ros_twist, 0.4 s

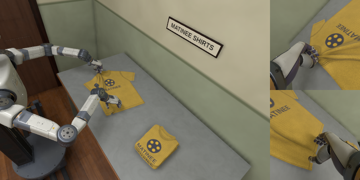R 659 -191 49, 0 0 -100, 100 0 0, 60, tips 15 9 124, 21 85 125, 4 84 125, -12 85 122, -27 87 109. L 673 209 66, 0 -1 -100, -100 -1 0, 0, tips 18 -45 121, 25 -59 126, 3 -57 125, -12 -52 122, -28 -54 109. Base. Camera 391 -936 1026, 36 60 -71, 89 -44 8

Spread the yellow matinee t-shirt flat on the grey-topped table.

right_twist: {linear: {x: -0.001, y: 0.000, z: -0.045}, angular: {x: 0.00, y: 0.00, z: 0.00}}
right_gripper: {position: 0.060}
right_thumb: {thumb_x: 0.000, thumb_y: 0.000, thumb_z: 0.000}
right_index: {index_x: 0.000, index_y: 0.000, index_z: 0.000}
right_middle: {middle_x: 0.000, middle_y: 0.000, middle_z: 0.000}
right_ring: {ring_x: 0.000, ring_y: 0.000, ring_z: 0.000}
right_little: {little_x: 0.000, little_y: 0.000, little_z: 0.000}
left_twist: {linear: {x: 0.000, y: 0.000, z: 0.000}, angular: {x: 0.00, y: 0.00, z: 0.00}}
left_gripper: {position: 0.000}
left_thumb: {thumb_x: 0.000, thumb_y: 0.000, thumb_z: 0.000}
left_index: {index_x: 0.000, index_y: 0.000, index_z: 0.000}
left_middle: {middle_x: 0.000, middle_y: 0.000, middle_z: 0.000}
left_ring: {ring_x: 0.000, ring_y: 0.000, ring_z: 0.000}
left_little: {little_x: 0.000, little_y: 0.000, little_z: 0.000}
cmd_vel: {linear: {x: 0.000, y: 0.000}, angular: {z: 0.000}}
